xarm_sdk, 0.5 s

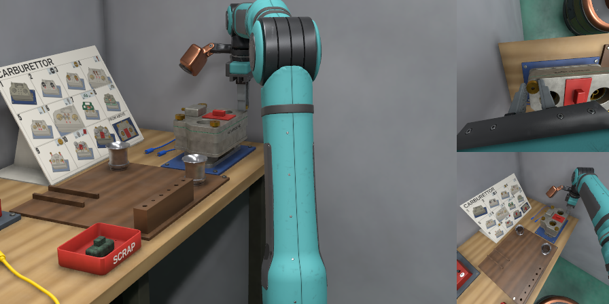R 703 -330 123, 0 0 -100, -66 76 0, 23. Camera -736 672 539, 80 -53 -30, -55 -83 0
arm.set_servo_cartesian([703.1, -329.9, 123.0, -179.8, 0.1, -139.1])
arm.set_gripper_position(181)

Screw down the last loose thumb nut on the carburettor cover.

arm.set_servo_cartesian([703.3, -329.8, 123.5, -179.8, 0.1, -162.4])
arm.set_gripper_position(297)
